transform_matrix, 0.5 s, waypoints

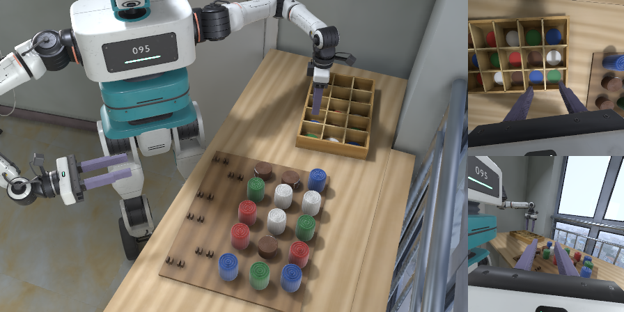R 398 -115 1040, -3 100 0, 100 3 0, 44. L 208 545 927, 0 1 -100, 89 -46 -1, 67. Base. Camera 1249 -84 1935, -65 21 -73, 31 95 0
right matrix: -0.001 0.999 -0.034 0.398 0.001 0.034 0.999 -0.115 1.000 0.000 -0.001 1.040; gripper: 0.044
left matrix: 0.456 0.890 -0.005 0.208 0.890 -0.456 0.010 0.545 0.007 -0.009 -1.000 0.927; gripper: 0.067
base: 0.000 0.000 0.000

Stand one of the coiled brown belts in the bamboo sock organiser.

right matrix: 0.000 0.999 -0.034 0.398 0.001 0.034 0.999 -0.114 1.000 0.000 -0.001 1.040
left matrix: 0.382 0.924 -0.004 0.272 0.924 -0.382 0.000 0.434 -0.002 -0.004 -1.000 0.925
base: 0.000 0.000 0.001
